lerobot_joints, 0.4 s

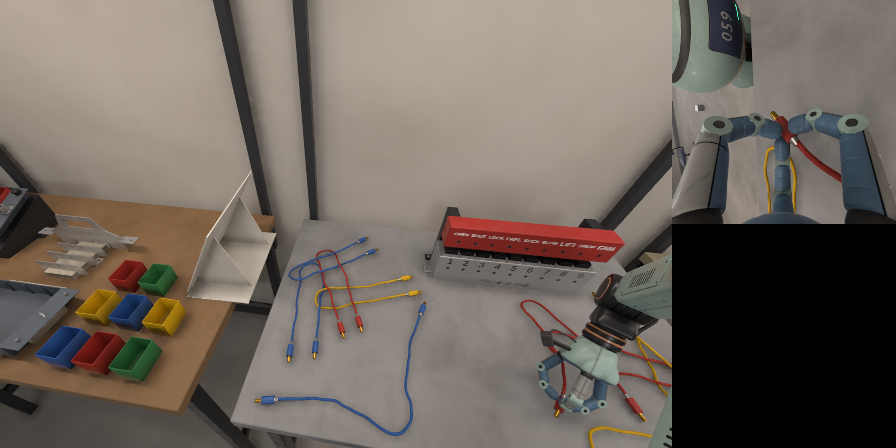R joints 33 43 97 1 74 2, 296 -207 914, -54 32 -77, 62 -47 -63, 12, tips 0 -11 129, 14 6 132, -14 6 131. Torso joints 301. Base. Camera 54 222 1561, 75 11 -66, 14 -99 0
{"j1.pos": 32.5, "j2.pos": 43.0, "j3.pos": 97.0, "j4.pos": 1.5, "j5.pos": 74.1, "j6.pos": 1.5, "grip.pos": 8, "thumb_x.pos": 0.0, "thumb_y.pos": -11.0, "thumb_z.pos": 128.9, "index_x.pos": 14.4, "index_y.pos": 5.5, "index_z.pos": 131.5, "middle_x.pos": -13.8, "middle_y.pos": 5.7, "middle_z.pos": 131.3, "t1.pos": 300.6, "forward.pos": 0.0, "left.pos": 0.0, "turn_left.pos": 0.0}

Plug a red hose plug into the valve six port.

{"j1.pos": 29.3, "j2.pos": 40.5, "j3.pos": 101.7, "j4.pos": 16.9, "j5.pos": 72.1, "j6.pos": 20.1, "grip.pos": 0, "thumb_x.pos": 0.0, "thumb_y.pos": -11.0, "thumb_z.pos": 130.1, "index_x.pos": 0.0, "index_y.pos": 3.0, "index_z.pos": 121.5, "middle_x.pos": 0.2, "middle_y.pos": 2.7, "middle_z.pos": 121.3, "t1.pos": 300.6, "forward.pos": 0.0, "left.pos": 0.0, "turn_left.pos": 0.0}
